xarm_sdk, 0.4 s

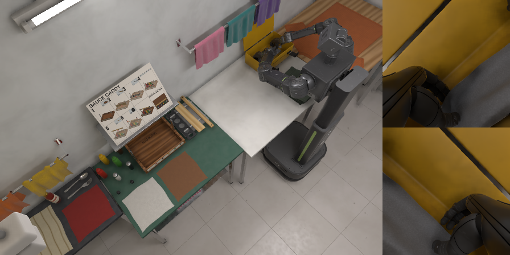R 605 -256 32, 4 0 -100, 100 -1 4, 27, tips 13 19 104, 17 59 105, 3 59 105, -11 59 102, -23 61 91. L 599 -79 31, 4 0 -100, -100 0 -4, 26, tips 13 -20 104, 17 -58 105, 3 -59 105, -11 -59 102, -23 -61 92. Base. Camera -372 1202 1821, 43 -24 -87, -64 -76 -10
right.set_servo_cartesian([604.6, -256.3, 31.6, 177.8, -0.2, 89.6])
right.set_gripper_position(282)
right.move_thumb(12.6, 19.4, 104.3)
right.move_index(17.5, 58.9, 105.2)
right.move_middle(3.2, 58.6, 105.0)
right.move_ring(-10.8, 59.2, 102.0)
right.move_little(-23.3, 60.8, 91.5)
left.set_servo_cartesian([598.9, -79.3, 31.4, -177.9, 0.0, -90.1])
left.set_gripper_position(274)
left.move_thumb(12.7, -20.0, 104.3)
left.move_index(17.3, -58.3, 105.1)
left.move_middle(3.4, -58.9, 104.9)
left.move_ring(-10.7, -59.0, 102.4)
left.move_little(-22.7, -60.9, 92.1)
base.move(0.0, 0.0, 0.0)

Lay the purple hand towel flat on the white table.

right.set_servo_cartesian([603.7, -256.5, 46.5, 177.8, -0.2, 89.6])
right.set_gripper_position(417)
right.move_thumb(12.6, 13.4, 104.3)
right.move_index(17.5, 65.9, 105.2)
right.move_middle(3.2, 65.6, 105.0)
right.move_ring(-10.8, 66.2, 102.0)
right.move_little(-23.3, 66.8, 91.5)
left.set_servo_cartesian([599.6, -79.2, 46.4, -177.9, 0.0, -90.1])
left.set_gripper_position(420)
left.move_thumb(12.7, -13.0, 104.3)
left.move_index(17.3, -65.3, 105.1)
left.move_middle(3.4, -65.9, 104.9)
left.move_ring(-10.7, -65.9, 102.4)
left.move_little(-22.7, -67.9, 92.1)
base.move(-0.1, 0.1, 0.0)
